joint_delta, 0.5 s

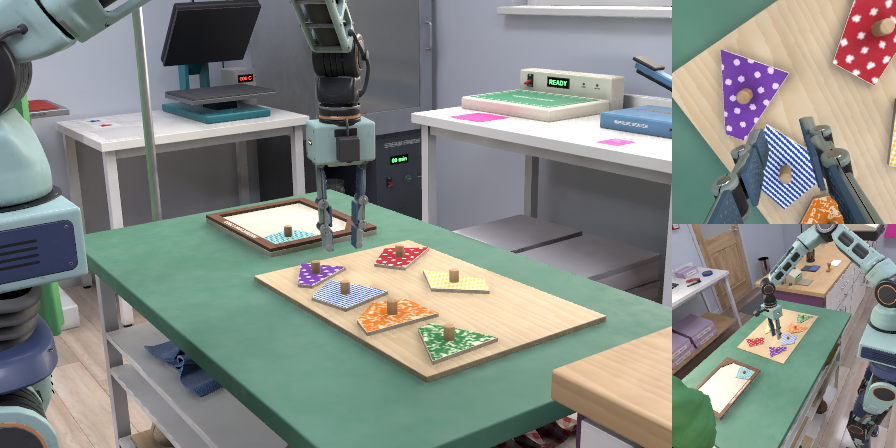R joints 24 56 45 96 -49 50 -31, 548 73 87, -1 2 -100, 96 -28 -1, 35. Torso joints 458. Base. Camera -140 -1011 477, 51 81 -28, 84 -54 -4

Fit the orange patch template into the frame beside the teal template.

R661492523549462496222500 T499 B500500500
